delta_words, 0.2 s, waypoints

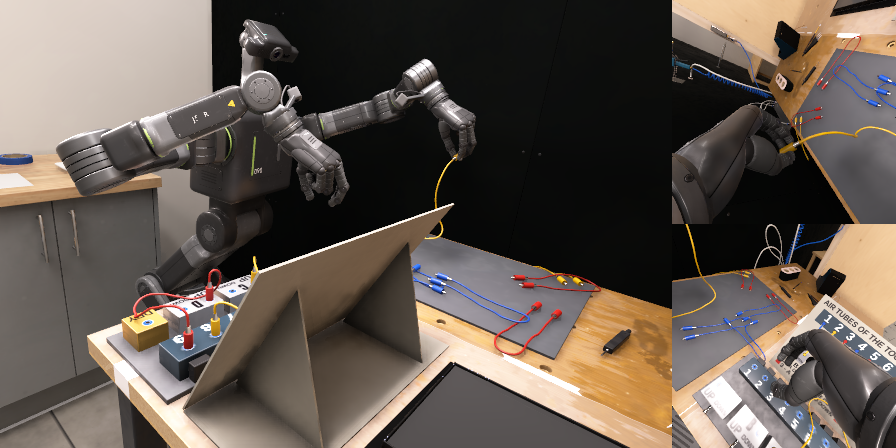R -12 203 781, 8 96 25, 95 0 -32, 34, tips 15 23 124, 23 71 125, 6 72 125, -10 40 66, -22 39 59. L 332 133 1064, 33 93 18, -62 6 79, 9, tips 15 -33 124, 24 -57 125, 6 -57 125, -10 -43 56, -22 -42 51. Base. Camera 1292, 3 32 95, 100 -8 0

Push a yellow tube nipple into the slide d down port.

R right 0 open 1t500500500i500500500m500500500r500500500l500500500 L right 6 up 52 near 21 tipaway 4 cw 8 tipright 4 close 9t501487496i499506498m500507497r500500500l500500500 B500500500
